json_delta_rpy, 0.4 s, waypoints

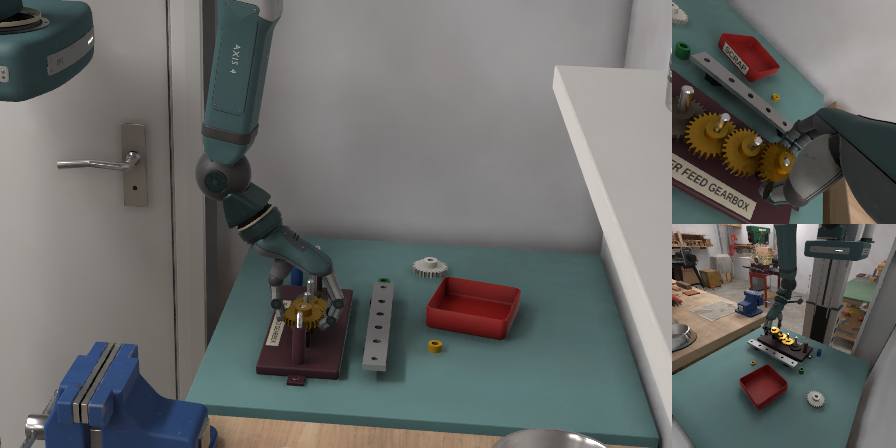R 489 -30 64, 0 0 -100, 99 -10 0, 47, tips 15 15 124, 22 77 125, 4 77 125. Camera 639 -1455 775, -7 93 -37, 100 9 3

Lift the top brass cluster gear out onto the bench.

{"arm": {"position": {"x": 9.5, "y": 2.6, "z": 85.7}, "rotation": {"roll": -0.1, "pitch": -0.1, "yaw": 0.0}, "grip": 0.33, "thumb": {"thumb_x": 1.1, "thumb_y": 16.2, "thumb_z": -2.8}, "index": {"index_x": -0.5, "index_y": -10.2, "index_z": -1.7}, "middle": {"middle_x": 0.3, "middle_y": -7.1, "middle_z": -1.7}}}
